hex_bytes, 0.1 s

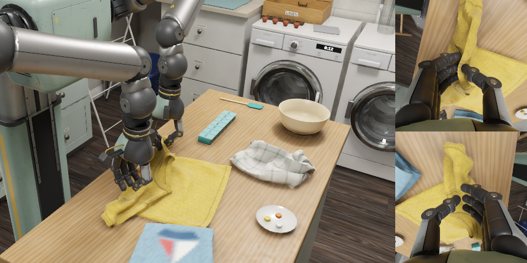R -118 634 836, -7 99 9, -78 -11 62, 2, tips 0 -10 145, 23 9 146, 0 9 147, -23 8 147. L -59 640 1044, -8 100 -1, 100 8 -3, 2, tips 0 9 143, 23 -9 145, 0 -11 146, -23 -8 146. Base. Camera 708, 3 50 87, 100 -6 0

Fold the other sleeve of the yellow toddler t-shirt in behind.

7F57F87F77E37F782CF8880081A7F98007ED7F78007E67F38007DF7F8800800800800800800FFF800800800800800800800800800800800800800800800
